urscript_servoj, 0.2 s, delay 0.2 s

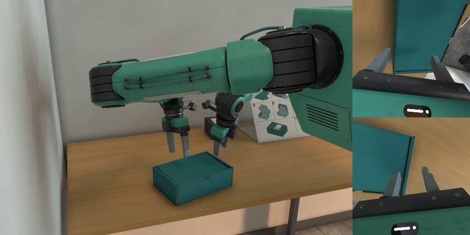R joints 79 1 -109 98 59 -84 80, 478 94 121, 31 -11 -95, 38 -90 22, 46. L joints 75 45 -98 99 88 -81 -35, 526 239 125, -23 -1 -97, -97 -3 23, 87. Torso joints 756. Base. Camera -419 788 649, 82 -47 -34, -50 -87 0
servoj([1.3719, 0.0128, -1.8970, 1.7132, 1.0293, -1.4577, 1.3985]) # right
rq_move(148) # right
servoj([1.3174, 0.7932, -1.7114, 1.7233, 1.5319, -1.4081, -0.6098]) # left
rq_move(53) # left
set_torso([0.756])
set_base([0.000, 0.000, 0.0000])

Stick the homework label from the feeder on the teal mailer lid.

servoj([1.4553, 0.1357, -1.9757, 1.6855, 0.9980, -1.3717, 1.0259]) # right
set_base([0.000, 0.000, 0.0002])
